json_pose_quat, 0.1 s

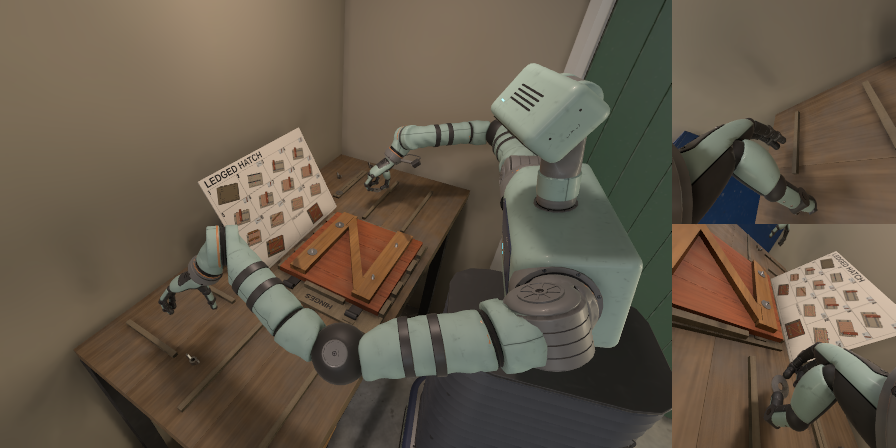R 474 -402 77, 1 0 -100, 83 56 1, 12, tips 14 22 90, 14 56 92, 5 37 56. L 740 240 108, 1 0 -100, -93 -37 -1, 74, tips 12 4 104, 18 -82 105, 3 -83 105. Base. Camera 299 632 713, 23 -76 -60, -95 -30 1
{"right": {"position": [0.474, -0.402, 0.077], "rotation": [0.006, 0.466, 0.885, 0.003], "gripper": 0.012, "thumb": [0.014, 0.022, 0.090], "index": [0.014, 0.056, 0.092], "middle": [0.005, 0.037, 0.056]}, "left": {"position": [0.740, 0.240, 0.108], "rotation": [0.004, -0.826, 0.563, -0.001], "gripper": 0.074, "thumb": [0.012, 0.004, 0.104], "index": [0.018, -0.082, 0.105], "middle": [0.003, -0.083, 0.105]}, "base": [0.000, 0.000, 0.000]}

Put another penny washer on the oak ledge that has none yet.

{"right": {"position": [0.459, -0.368, 0.085], "rotation": [-0.001, 0.408, 0.913, 0.002], "gripper": 0.000, "thumb": [0.014, 0.024, 0.089], "index": [0.015, 0.052, 0.090]}}
